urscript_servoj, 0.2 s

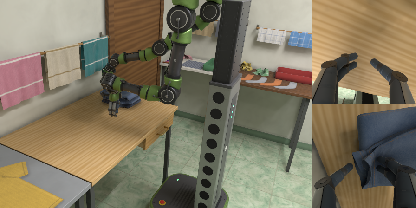R joints -13 44 31 -13 -38 -160, 745 -87 882, -1 0 -100, -100 0 1, 55, tips 0 -35 145, 12 39 147, -12 36 147. L joints 10 -1 99 40 -94 98, 468 216 882, 0 0 -100, 23 -97 0, 30, tips 0 24 146, 12 -23 147, -12 -23 146. Torso joints 731. Base. Camera -422 1458 1631, 41 -82 -41, -89 -46 5
servoj([-0.2189, 0.7692, 0.5494, -0.2226, -0.6549, -2.7927]) # right
rq_move(143) # right
set_thumb([0.000, -0.035, 0.145]) # right
set_index([0.012, 0.039, 0.147]) # right
set_middle([-0.012, 0.036, 0.147]) # right
servoj([0.1689, -0.0162, 1.7231, 0.6957, -1.6367, 1.7037]) # left
rq_move(194) # left
set_thumb([0.000, 0.024, 0.146]) # left
set_index([0.012, -0.023, 0.147]) # left
set_middle([-0.012, -0.023, 0.146]) # left
set_torso([0.731])
set_base([0.000, 0.000, 0.0000])

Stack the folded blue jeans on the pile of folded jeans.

servoj([-0.2221, 0.7116, 0.7068, -0.2251, -0.7412, -2.7896]) # right
rq_move(162) # right
set_index([0.012, 0.026, 0.146]) # right
set_middle([-0.012, 0.030, 0.147]) # right
servoj([0.1691, -0.0177, 1.7261, 0.6959, -1.6375, 1.7042]) # left
rq_move(193) # left
set_middle([-0.012, -0.023, 0.147]) # left
set_base([0.000, 0.000, -0.0003])
